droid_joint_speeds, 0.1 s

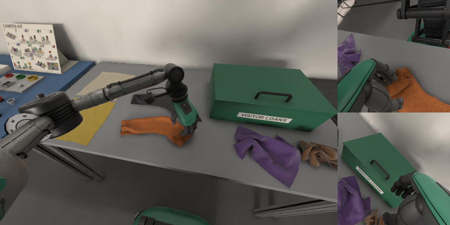R joints 79 99 -49 121 97 -71 12, 427 -374 283, 0 0 -100, 98 21 0, 47, tips 15 16 124, 21 78 125, 4 78 125, -13 78 122, -27 80 109. L joints 73 31 -71 96 88 -88 -65, 442 50 56, 17 22 -96, 57 77 28, 37, tips 15 -21 124, 21 -73 126, 4 -73 125, -13 -73 122, -28 -75 109. Torso joints 230. Base. Head 12 40. Camera 143 17 479, 65 15 -74, 20 -98 -3

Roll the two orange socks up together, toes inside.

[0.00, 0.01, 0.00, 0.00, 0.00, 0.00, 0.00, 0.51, 0.000, 0.000, 0.000, 0.000, 0.000, 0.000, 0.000, 0.000, 0.000, 0.000, 0.000, 0.000, 0.000, 0.000, 0.000, 0.18, -0.16, -0.16, 0.20, -0.32, -0.17, 0.40, 0.59, 0.000, 0.000, 0.000, 0.000, -0.011, 0.000, 0.000, -0.009, 0.000, 0.000, 0.000, 0.000, 0.000, 0.000, 0.000, 0.000, 0.000, 0.000, 0.00, 0.00, 0.00]
